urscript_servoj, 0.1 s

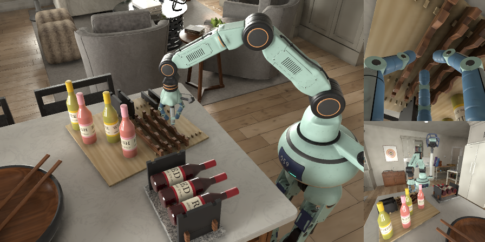R joints 35 39 80 3 58 -47, 480 -336 98, -1 0 -100, 98 18 -1, 31, tips 0 -24 146, 20 12 146, -20 12 147. Torso joints 320. Base. Camera 929 731 954, -34 -73 -60, -90 43 -2
servoj([0.6121, 0.6842, 1.3963, 0.0470, 1.0107, -0.8203])
rq_move(199)
set_thumb([0.000, -0.024, 0.146])
set_index([0.020, 0.012, 0.146])
set_middle([-0.020, 0.012, 0.147])
set_torso([0.320])
set_base([0.000, 0.000, 0.0000])

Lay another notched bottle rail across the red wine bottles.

servoj([0.6120, 0.6933, 1.3949, 0.0456, 1.0014, -0.8215])
set_thumb([0.000, -0.023, 0.146])
